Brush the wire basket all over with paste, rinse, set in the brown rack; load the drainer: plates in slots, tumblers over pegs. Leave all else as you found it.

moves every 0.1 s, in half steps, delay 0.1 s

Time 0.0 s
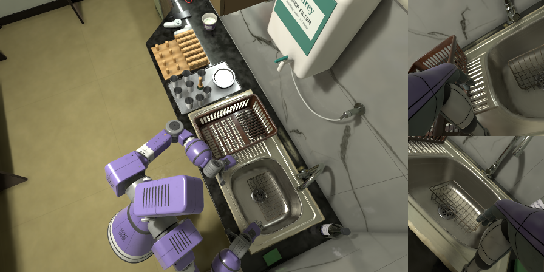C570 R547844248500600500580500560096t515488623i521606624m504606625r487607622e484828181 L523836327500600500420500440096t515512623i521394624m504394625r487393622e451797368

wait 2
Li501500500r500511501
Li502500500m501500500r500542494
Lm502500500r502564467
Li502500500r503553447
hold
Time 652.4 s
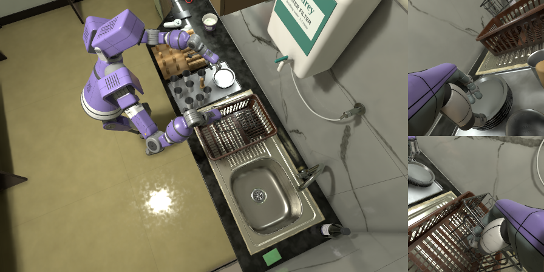C570 R504802383515599497581490557000t519548622i524554627m505540620r490544555e428807357 L506837492520597490413523544027t515474625i524432626m506432625r490460566e408809535

R503524494500496498500
R505542491502494498500
R507554489502494500500
R507564491500496500500
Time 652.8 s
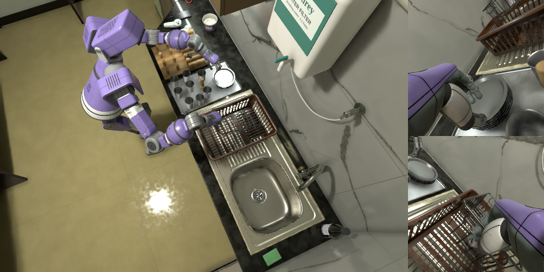C570 R505810381515599498579490560000t519548622i524554627m505540620r490544555e425811358 L506837492520597490413523544027t515474625i524432626m506432625r490460566e408809535

R503572496500496498500
R500574498500498498500
R500572498
R500566500
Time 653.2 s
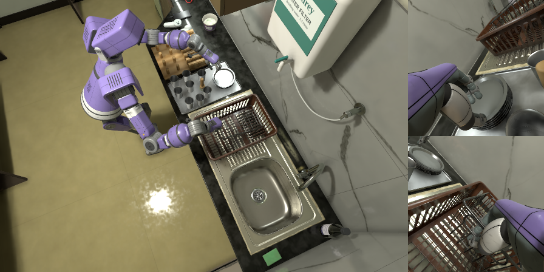C570 R506826380514599498578490561000t519548622i524554627m505540620r490544555e419819361 L506837492520597490413523544027t515474625i524432626m506432625r490460566e408809535

R500556500
R500546502
R500538500
R500534500
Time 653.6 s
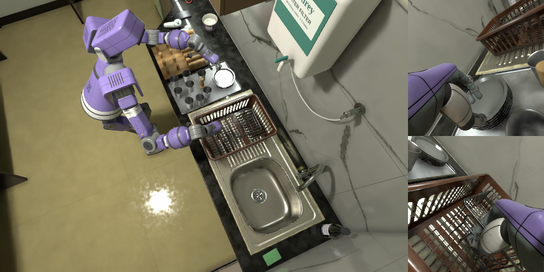C570 R506836380515599498578490561000t519548622i524554627m505540620r490543555e416823363 L506837492520597490413523544027t515474625i524432626m506432625r490460566e408809535

R500534500
R498532500
R498528500e494512513
R500524500
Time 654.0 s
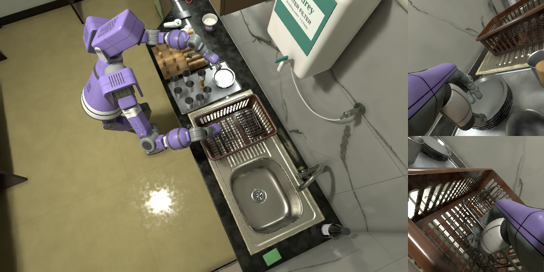C570 R505843380515599498578489561000t519549622i524554627m505540620r490543556e413826365 L506837492520597490413523544027t515474625i524432626m506432625r490460566e408809535

R502522500
R500516500498500502500
R500510502
hold
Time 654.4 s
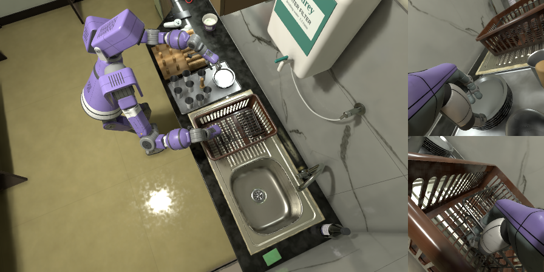C570 R506847380515599497578490561000t519549622i524554627m505540620r490543556e413827366 L506837492520597490413523544027t515474625i524432626m506432625r490460566e408809535

hold
hold
R500502500t500513494i496486495m500499499
R500506500t501500500i500499500m500499500
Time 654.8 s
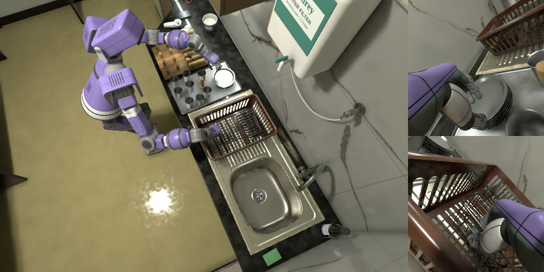C570 R506847381515599497578490561000t519549622i524554627m505541620r490543556e413827366 L506837492520597490413523544027t515474625i524432626m506432625r490460566e408809535

Rt500499500i500501500m500501500
Rt499499500i500501500m500502500
Rt499499499i500504500m500503500
Rt499498500i500503500m500504501
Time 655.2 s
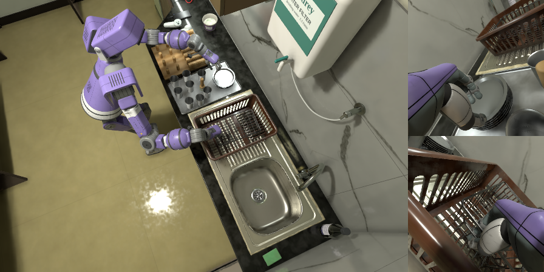C570 R506848381514599497578490561000t520546622i525556627m505541620r490543556e413827366 L506837492520597490413523544027t515474625i524432626m506432625r490460566e408809535

Rt497489501i499509498m500514503r500498504
Rt495478502i500513496m500523504r500499505
Rt494469501i499517497m501535504r500499505
Rt496475500i500515499m501525502r500499506
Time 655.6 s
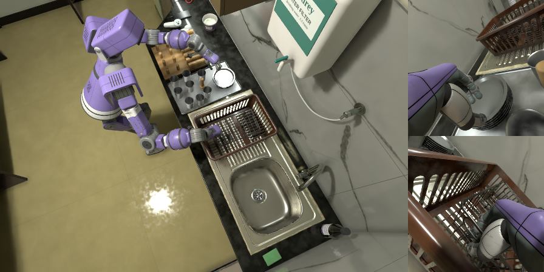C570 R506848381514599497578490561023t516527624i524567624m505564624r490542560e413827366 L506837492520597490413523544027t515474625i524432626m506432625r490460566e408809535

Rt499490500i500508501m501513501r500499505
Rt500500501m501501501r500499504
Rt501504501
hold
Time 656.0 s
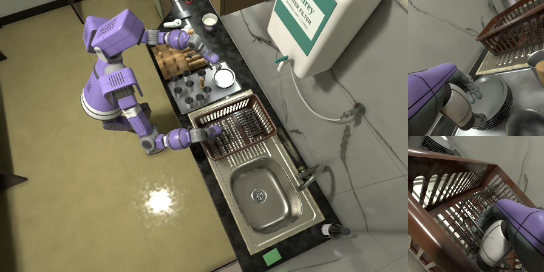C570 R506848381514599497578490561044t515517625i524575625m506576625r490540565e413827366 L506837492520597490413523544027t515474625i524432626m506432625r490460566e408809535

hold
R498488500
R496476500
R494458501
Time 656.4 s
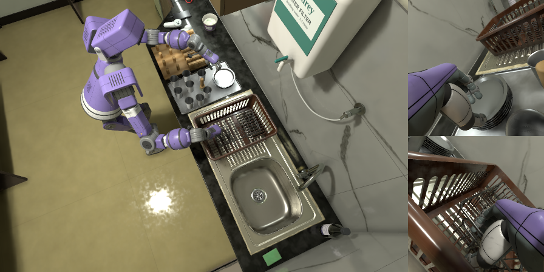C570 R505845381514599497578490561042t515518625i524575625m507575625r490540566e413826366 L506837492520597490413523544027t515474625i524432626m506432625r490460566e408809535

R492444501
R492430501
R494422501
R498416502502498500500
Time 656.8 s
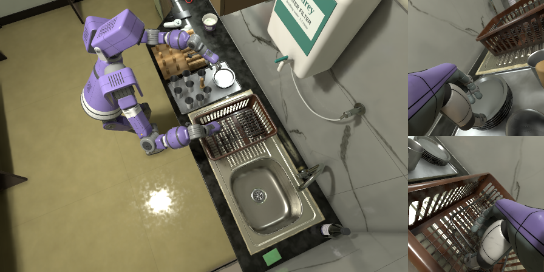C570 R504831381515599497578490561042t515518625i524575625m507575625r490540566e416821362 L506837492520597490413523544027t515474625i524432626m506432625r490460566e408809535

R499416504504494500500
R496428513510486499500
R493442525516480500500e529482503
R489456542520474502500
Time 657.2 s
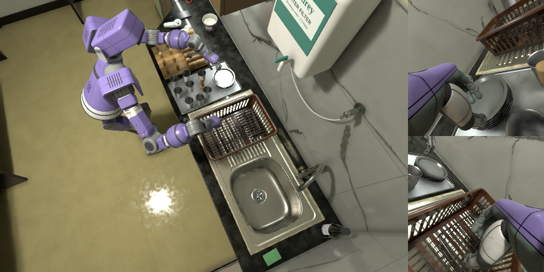C570 R503815384515599505572485567042t515518625i524575625m507575625r490540566e422815360 L506837492520597490413523544027t515474625i524432626m506432625r490460566e408809535

R485468556520470502500
R480480569520470502500
R477488577520470502500
R478494579520470502500
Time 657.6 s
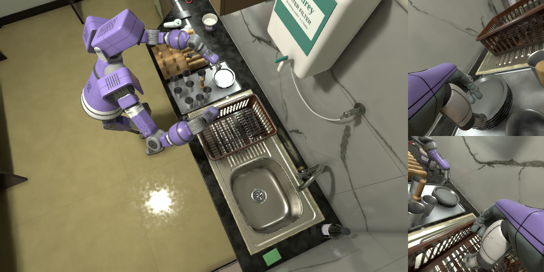C570 R499810399511597523556475579042t515518625i524575625m507575625r490540566e426816363 L506837492520597490413523544027t515474625i524432626m506432625r490460566e408809535

R477496577521470504500
R479498573521470504500
R480498567520472502500
R486498546516480500500
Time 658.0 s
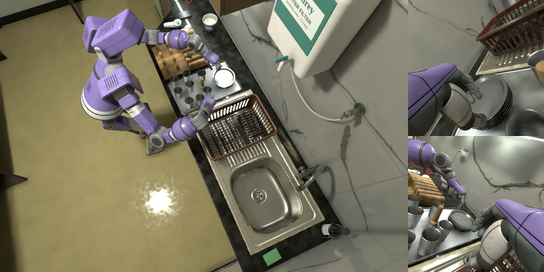C570 R494809415503592538539464585042t515518625i524575625m507575625r490540566e429819370 L506837492520597490413522544027t515474625i524432626m506432625r490460566e408809535

R490498529510486501500
R496500515506492501500
hold
R500500500
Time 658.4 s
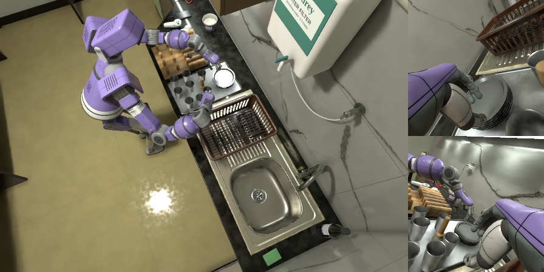C570 R492809420500590543533459585042t515518625i524575625m507575625r490540566e430820372 L506837492520597490413523544027t515474625i524432626m506432625r490460566e408809535

hold
hold
L500508500
L500518502
